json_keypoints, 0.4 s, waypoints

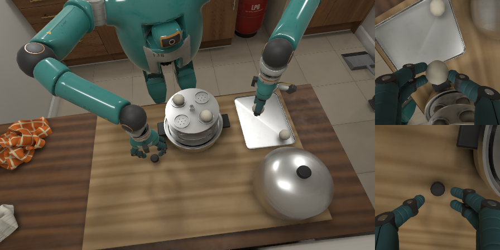R 542 -170 82, 0 0 -100, 0 100 0, 41, tips 0 -30 146, 12 29 147, -12 28 147. L 527 226 165, 1 0 -100, 80 -61 0, 30, tips 0 24 145, 12 -24 147, -12 -23 146. Base. Camera 887 -83 805, -50 8 -86, 27 96 -7
{"right": {"points": [541.2, -169.5, 202.0, 541.6, -200.1, 82.0, 541.7, -139.1, 82.0], "thumb": [0.0, -29.6, 145.9], "index": [11.5, 28.8, 147.0], "middle": [-11.5, 28.3, 146.5]}, "left": {"points": [526.2, 226.1, 285.1, 547.0, 211.2, 165.1, 506.8, 241.7, 165.0], "thumb": [0.0, 24.3, 145.4], "index": [11.5, -24.0, 146.8], "middle": [-11.5, -22.6, 146.5]}, "base": [0.0, 0.0, 0.000]}

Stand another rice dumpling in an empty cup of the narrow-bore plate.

{"right": {"points": [541.5, -169.5, 201.9, 541.9, -200.0, 81.9, 542.0, -139.0, 81.9], "thumb": [0.0, -29.3, 145.8], "index": [11.5, 28.9, 146.9], "middle": [-11.5, 28.4, 146.9]}, "left": {"points": [511.4, 100.1, 350.6, 528.8, 93.7, 230.7, 495.9, 108.0, 230.6], "thumb": [0.0, 21.4, 144.8], "index": [11.5, -20.8, 146.1], "middle": [-11.5, -21.1, 146.2]}}
